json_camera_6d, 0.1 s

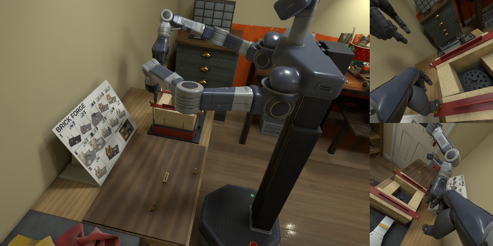R -110 -307 1277, -2 81 58, -20 57 -80, 29, tips 15 17 124, 15 77 126, 6 44 74, -10 41 66, -21 39 60. L -147 -130 1238, -9 80 59, 5 60 -80, 25, tips 15 -20 124, 15 -77 125, 6 -43 74, -10 -40 66, -21 -39 59. Base. Camera 832, 8 -80 -59
{"right": {"position": [-0.110, -0.307, 1.277], "rotation": [0.979, 0.136, -0.152, -0.203, 0.567, -0.798], "gripper": 0.029, "thumb": [0.015, 0.017, 0.124], "index": [0.015, 0.077, 0.126], "middle": [0.006, 0.044, 0.074], "ring": [-0.010, 0.041, 0.066], "little": [-0.021, 0.039, 0.060]}, "left": {"position": [-0.147, -0.130, 1.238], "rotation": [0.995, 0.041, 0.087, 0.045, 0.598, -0.800], "gripper": 0.025, "thumb": [0.015, -0.020, 0.124], "index": [0.015, -0.077, 0.125], "middle": [0.006, -0.043, 0.074], "ring": [-0.010, -0.040, 0.066], "little": [-0.021, -0.039, 0.059]}, "base": [0.000, 0.000, 0.000]}

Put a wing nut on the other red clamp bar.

{"right": {"position": [-0.108, -0.308, 1.276], "rotation": [0.979, 0.137, -0.152, -0.203, 0.568, -0.797], "gripper": 0.028, "thumb": [0.014, 0.017, 0.124], "index": [0.015, 0.077, 0.126], "middle": [0.007, 0.044, 0.074], "ring": [-0.010, 0.041, 0.066], "little": [-0.021, 0.039, 0.059]}, "left": {"position": [-0.144, -0.127, 1.238], "rotation": [0.995, 0.034, 0.089, 0.051, 0.596, -0.801], "gripper": 0.036, "thumb": [0.026, -0.008, 0.125], "index": [0.015, -0.078, 0.125], "middle": [0.006, -0.043, 0.074], "ring": [-0.010, -0.040, 0.066], "little": [-0.021, -0.039, 0.060]}, "base": [0.000, 0.000, 0.000]}
